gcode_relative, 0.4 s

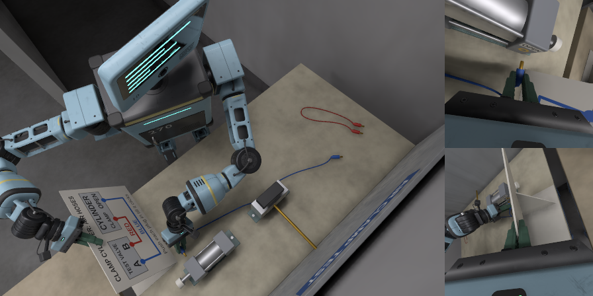R 432 -363 237, 45 58 -68, 29 -82 -50, 3. L 518 -139 56, 48 -23 -85, 31 -86 41, 14. Base. Camera 690 63 1134, -43 8 -90, 35 93 -8

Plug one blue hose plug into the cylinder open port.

T1 G91 G1 X0.0 Y0.0 Z0.0 A0.0 B0.0 C0.0 S0.5
T2 G91 G1 X10.0 Y6.5 Z0.9 A0.0 B0.0 C-0.5 S0.0
